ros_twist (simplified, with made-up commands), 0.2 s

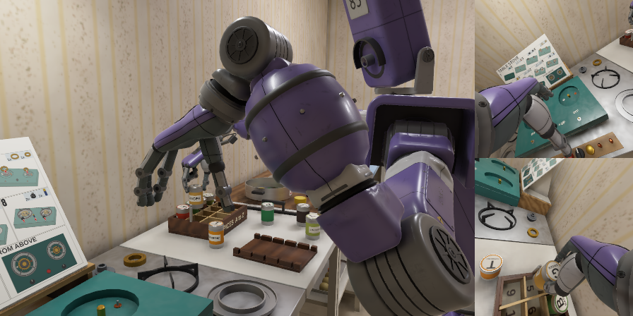R 666 -133 995, 0 0 -100, 66 75 0, 24, tips 15 21 124, 14 75 125, 7 45 63, -10 43 56. L 370 442 1146, 0 0 -100, -100 0 0, 96, tips 15 12 123, 21 -106 124, 4 -106 125, -13 -107 122. Base. Camera 124 882 1292, 36 -92 -17, -93 -36 -1

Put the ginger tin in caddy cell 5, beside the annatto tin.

right_twist: {linear: {x: -0.003, y: -0.010, z: -0.073}, angular: {x: 0.03, y: -0.01, z: 0.00}}
right_gripper: {position: 0.009}
right_thumb: {thumb_x: 0.000, thumb_y: 0.000, thumb_z: 0.000}
right_index: {index_x: 0.000, index_y: 0.000, index_z: 0.000}
right_middle: {middle_x: 0.000, middle_y: 0.000, middle_z: 0.000}
right_ring: {ring_x: 0.000, ring_y: 0.000, ring_z: 0.000}
left_twist: {linear: {x: 0.000, y: 0.000, z: 0.000}, angular: {x: 0.00, y: 0.00, z: 0.00}}
left_gripper: {position: 0.096}
left_thumb: {thumb_x: 0.000, thumb_y: 0.000, thumb_z: 0.000}
left_index: {index_x: 0.000, index_y: 0.000, index_z: 0.000}
left_middle: {middle_x: 0.000, middle_y: 0.000, middle_z: 0.000}
left_ring: {ring_x: 0.000, ring_y: 0.000, ring_z: 0.000}
cmd_vel: {linear: {x: 0.000, y: 0.000}, angular: {z: 0.00}}
